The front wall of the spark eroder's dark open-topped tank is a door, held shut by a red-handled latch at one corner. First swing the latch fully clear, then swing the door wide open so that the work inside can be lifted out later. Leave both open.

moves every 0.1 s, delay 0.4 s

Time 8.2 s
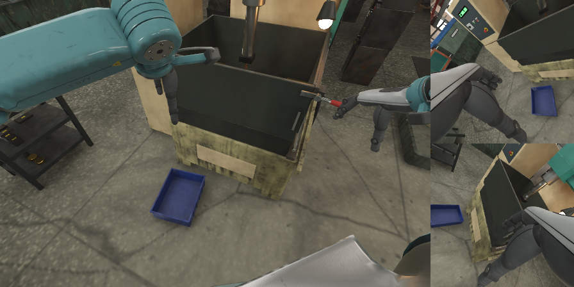C548 R585586341500600500466500594096t515488623i521606624m504606625e603482276 L473571347500600500534500406096t515512623i521394624m504394625e420534285 E480548

hold
R500501500 L500501500
R500504500e502505499 L500504500e499500500
R500508500e501509499 L500508500e499501500
R500512500e501513499 L500511500e499505500
R499515500e501516499 L500515500e499509500
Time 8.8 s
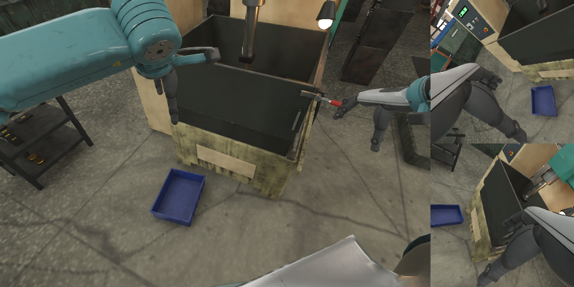C548 R585586341500600500466500594096t515488623i521606624m504606625e603482276 L473571347500600500534500406096t515512623i521394624m504394625e420534285 E480548

R500518500e501519499 L500518500e499513500
R500522500e506525497 L500522500e499516501
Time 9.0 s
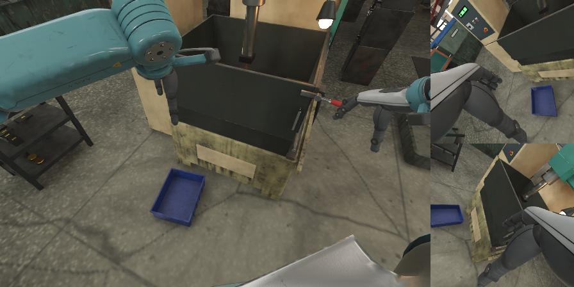C548 R585586341500600500466500594096t515488623i521606624m504606625e604482275 L473571347500600500534500406096t515512623i521394624m504394625e420533285 E480548

R500526500e513532495 L500525500e498518501
R500526500e512533495 L500526501e498519501
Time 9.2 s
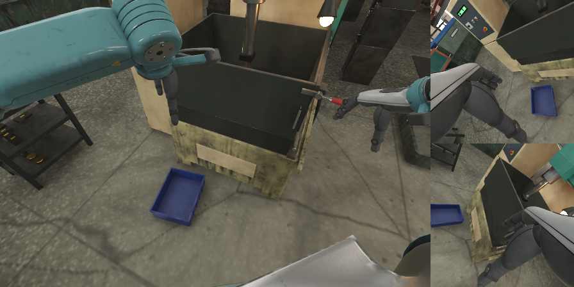C548 R585586341500600500466500594096t515488623i521606624m504606625e605482275 L473571347500600500534500406096t515512623i521394624m504394625e419531285 E480548

R500526500e509530497 L500526501e499520501
R499523500e503525499 L500523500e499519502
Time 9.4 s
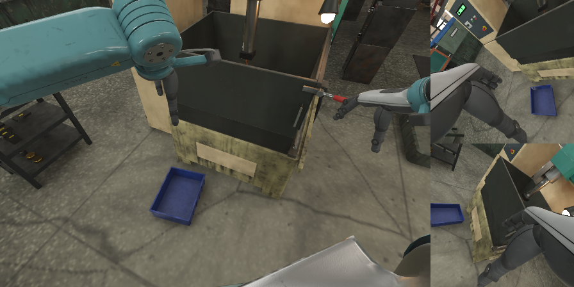C548 R585586341500600500466500594096t515488623i521606624m504606625e605482274 L473571347500600500534500406096t515512623i521394624m504394625e419530285 E480548

R499521500e498520501 L499521500e499519502
R500521500e497519501 L500521500e499519502
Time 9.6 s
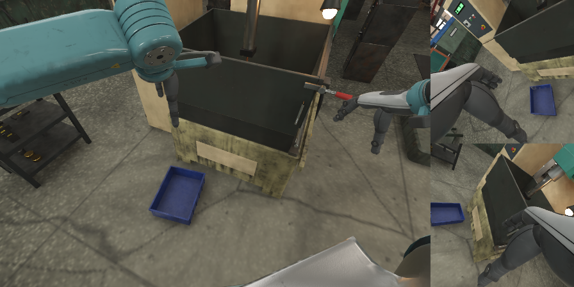C548 R585588340500600500466500594096t515488623i521606624m504606625e608484273 L473572346500600500534500406096t515512623i521394624m504394625e419529285 E480548

R500522500e499521501 L500522500e499520502
R500521500e498520501 L500521500e499519502
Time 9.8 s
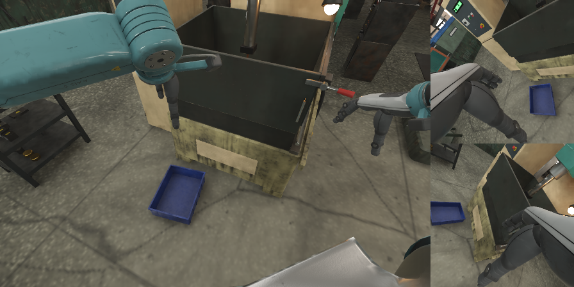C548 R585588340500600500466500594096t515488623i521606624m504606625e610486272 L473573346500600500534500406096t515512623i521394624m504394625e419529284 E480548

R500521500e499521501 L500521500e498519502
R500521500e499520501 L500521500e499519503
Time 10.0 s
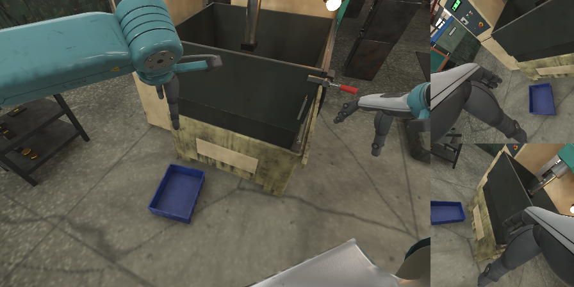C548 R586588339500600500466500594096t515488623i521606624m504606625e610486271 L474573345500600500534500406096t515512623i521394624m504394625e419528284 E480548

R500521500e498520501 L500521500e499519503
R500522500e499521501 L500522500e498520503
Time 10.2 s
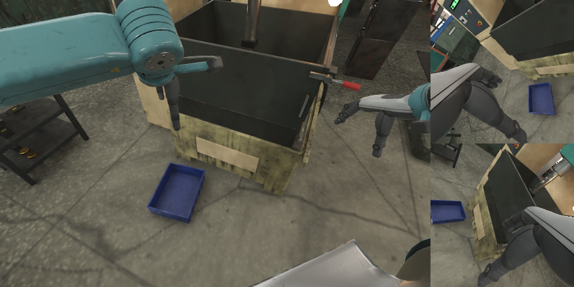C548 R586588339500600500466500594096t515488623i521606624m504606625e610486271 L474573345500600500534500406096t515512623i521394624m504394625e419528284 E480548

R500522500e499521501 L500522500e498520503
R500521500e497519502 L500521500e498520503
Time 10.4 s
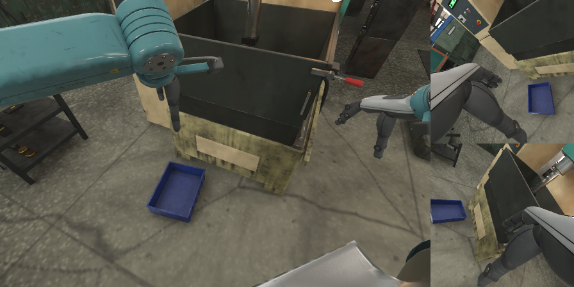C548 R586588338500600500466500594096t515488623i521606624m504606625e610486270 L474573344500600500534500406096t515512623i521394624m504394625e419527284 E480548

R500520500e495517502 L500520500e498520503
R500522500e497520502 L500522500e498520504
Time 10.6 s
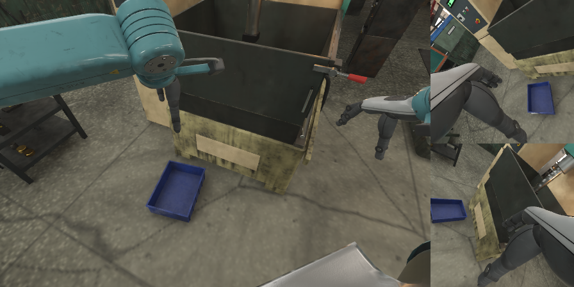C548 R586588337500600500466500594096t515488623i521606624m504606625e610485269 L474573343500600500534500406096t515512623i521394624m504394625e419527283 E480548

R500522500e497520502 L500522501e498520504
R500523500e498521502 L500523501499500500500e498521504
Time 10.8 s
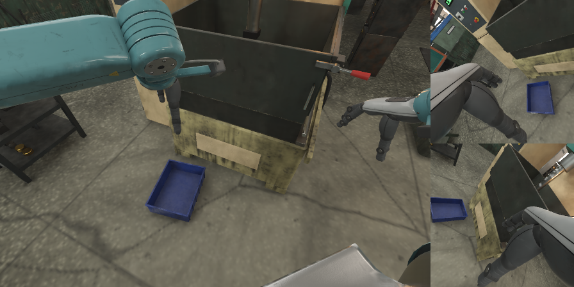C548 R587588336500600500466500594096t515488623i521606624m504606625e610486269 L475573342500600500534500406096t515512623i521394624m504394625e419526283 E480548

R500523500e498522502 L500523500e498522504
R500523500e499522502 L500524500e497522505
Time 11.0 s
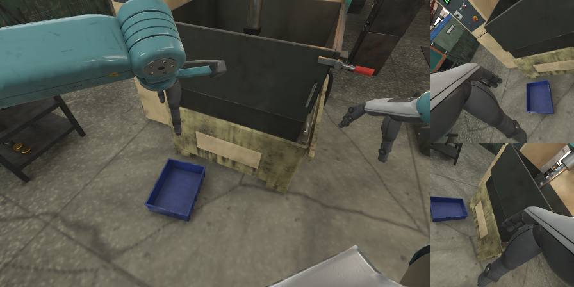C548 R587588335500600500466500594096t515488623i521606624m504606625e610485268 L475572341500600500534500406096t515512623i521394624m504394625e419526283 E480548

R500521500500500500500e497520502 L500522500e497521504
R500522500e497520502 L500521500e497520505
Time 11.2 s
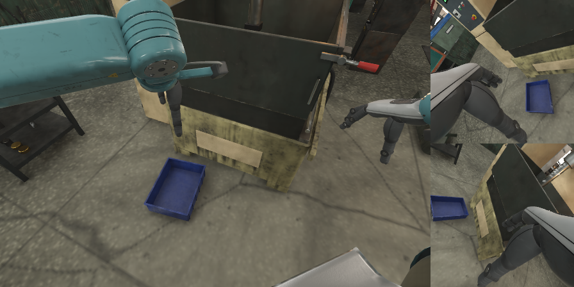C548 R588588334500600500466500594096t515488623i521606624m504606625e610484267 L476572340500600500534500406096t515512623i521394624m504394625e419525282 E480548

R500523500e499522502 L500523500e497522505
R500522500e498521501 L500522500e497521505
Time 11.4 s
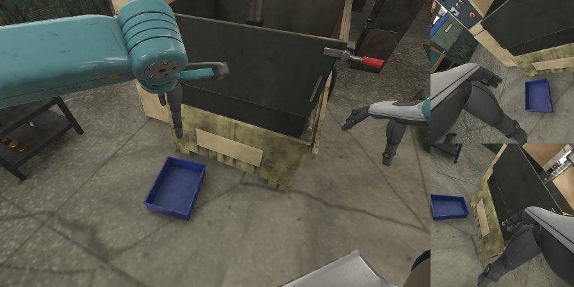C548 R588588333500600500466500594096t515488623i521606624m504606625e610484266 L476572339500600499534499406096t515512623i521394624m504394625e419525282 E480548

R500522500e497521501 L500522500e497520505
R500523500e498522501 L500523500e497521506
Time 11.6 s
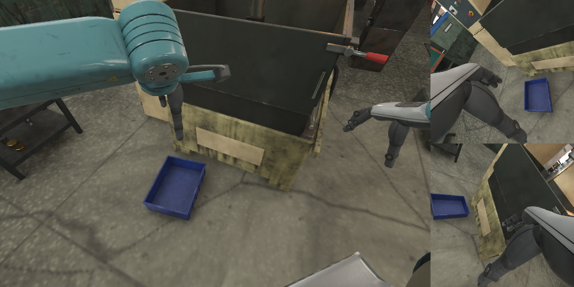C548 R589588331500600500466500594096t515488623i521606624m504606625e610484264 L477573337500600499534499406096t515512623i521394624m504394625e419525281 E480548

R500523500e497521502 L500523500e497522506
R500523500e495519503 L500522500e497521506
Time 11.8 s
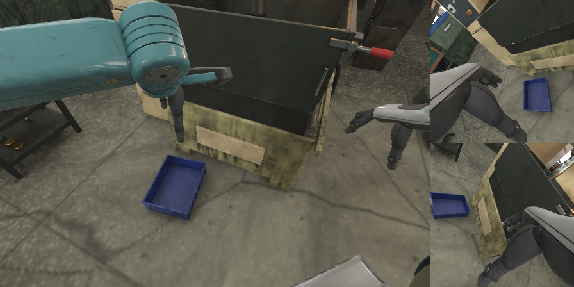C548 R589588330500600500466500594096t515488623i521606624m504606625e611484263 L477573336500600499534499406096t515512623i521394624m504394625e419525281 E480548

R500522500e494519504 L500522500e497521506
R500521500e495518503 L500521500e497520506
